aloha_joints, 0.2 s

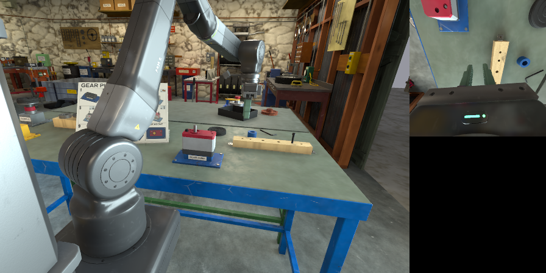R joints 25 36 71 0 73 60, 524 -290 169, 0 0 -100, 100 8 0, 23. Torso joints 449. Base. Camera -264 -262 367, 92 15 -36, 17 -98 2
[0.440, 0.629, 1.238, 0.001, 1.278, 1.050, 0.21, 0.449, 0.000, 0.000, 0.000]

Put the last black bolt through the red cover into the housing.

[0.493, 0.715, 1.116, -0.005, 1.308, 0.694, 0.24, 0.449, 0.000, 0.000, 0.000]
